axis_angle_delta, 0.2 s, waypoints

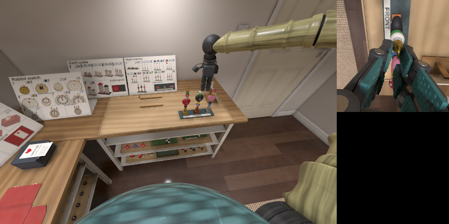R 719 -306 239, -2 -8 -100, 96 -27 0, 13. Base. Head -7 45. Camera 131 -11 651, 70 -9 -71, -12 -99 0

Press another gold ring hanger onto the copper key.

position: 0.0 0.1 -0.1; gripper: 0.0
base: 0.0 0.0 0.0
